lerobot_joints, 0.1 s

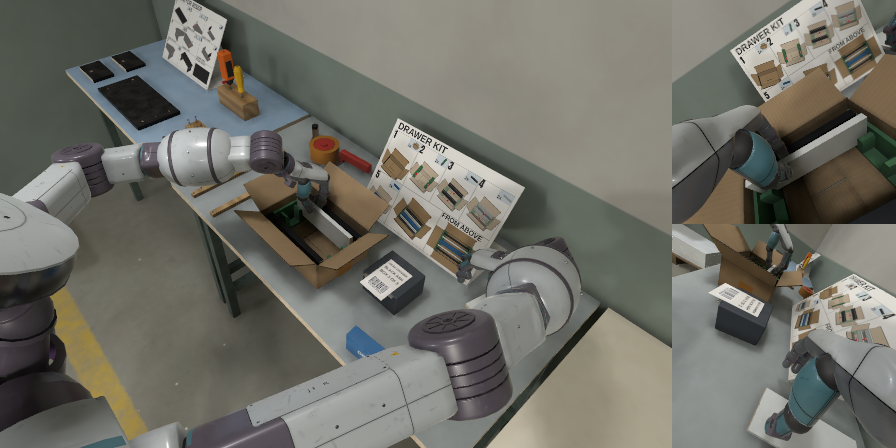R joints 118 21 -135 41 -10 59 92, 929 -186 66, -2 2 -100, 19 98 1, 88, tips 21 3 153, 29 112 155, 6 112 154. L joints 83 56 -61 102 52 -65 43, 791 293 108, -2 -5 -100, -100 5 1, 5, tips 20 -46 153, 26 -72 154, 6 -72 154. Torso joints 463. Base. Camera 204 -479 1009, 46 53 -71, 75 -66 0
{"right_j1.pos": 118.2, "right_j2.pos": 20.8, "right_j3.pos": -134.7, "right_j4.pos": 41.3, "right_j5.pos": -10.4, "right_j6.pos": 58.6, "right_j7.pos": 91.7, "right_grip.pos": 74, "right_thumb_x.pos": 21.4, "right_thumb_y.pos": 3.4, "right_thumb_z.pos": 153.1, "right_index_x.pos": 29.4, "right_index_y.pos": 111.8, "right_index_z.pos": 154.8, "right_middle_x.pos": 5.9, "right_middle_y.pos": 112.0, "right_middle_z.pos": 154.4, "left_j1.pos": 82.8, "left_j2.pos": 56.1, "left_j3.pos": -61.5, "left_j4.pos": 101.9, "left_j5.pos": 51.7, "left_j6.pos": -65.0, "left_j7.pos": 43.1, "left_grip.pos": 5, "left_thumb_x.pos": 20.0, "left_thumb_y.pos": -46.3, "left_thumb_z.pos": 153.0, "left_index_x.pos": 26.4, "left_index_y.pos": -72.1, "left_index_z.pos": 154.3, "left_middle_x.pos": 5.9, "left_middle_y.pos": -72.3, "left_middle_z.pos": 153.8, "t1.pos": 463.3, "forward.pos": 0.0, "left.pos": 0.0, "turn_left.pos": 0.0}

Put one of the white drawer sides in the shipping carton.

{"right_j1.pos": 118.2, "right_j2.pos": 20.8, "right_j3.pos": -134.7, "right_j4.pos": 41.4, "right_j5.pos": -10.4, "right_j6.pos": 58.6, "right_j7.pos": 91.7, "right_grip.pos": 74, "right_thumb_x.pos": 21.4, "right_thumb_y.pos": 3.7, "right_thumb_z.pos": 153.2, "right_index_x.pos": 29.3, "right_index_y.pos": 111.2, "right_index_z.pos": 154.8, "right_middle_x.pos": 5.8, "right_middle_y.pos": 112.1, "right_middle_z.pos": 154.4, "left_j1.pos": 82.5, "left_j2.pos": 56.1, "left_j3.pos": -61.5, "left_j4.pos": 101.8, "left_j5.pos": 51.5, "left_j6.pos": -64.6, "left_j7.pos": 43.1, "left_grip.pos": 0, "left_thumb_x.pos": 24.0, "left_thumb_y.pos": -80.6, "left_thumb_z.pos": 138.0, "left_index_x.pos": 29.1, "left_index_y.pos": -45.4, "left_index_z.pos": 142.1, "left_middle_x.pos": 6.8, "left_middle_y.pos": -61.7, "left_middle_z.pos": 148.3, "t1.pos": 463.3, "forward.pos": -0.1, "left.pos": -0.1, "turn_left.pos": 0.0}
